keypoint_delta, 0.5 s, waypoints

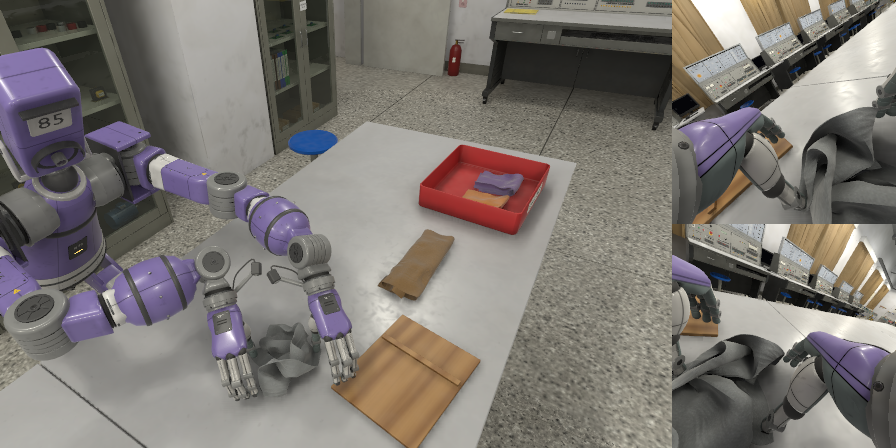R -194 720 515, 23 96 -13, 14 -17 -97, 89, tips 16 -5 125, 21 99 125, 4 99 125, -12 99 122. L -45 717 530, -2 97 -26, -46 22 86, 88, tips 15 5 124, 21 -99 125, 4 -98 125, -13 -99 122. Base. Camera 1543, -2 59 81, 100 4 0

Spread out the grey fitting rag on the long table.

R467499499487502500505502504t499500500i500500500m500500500r500500500 L502502518502499496498501504t500500501m500500500r500500500 B500500500
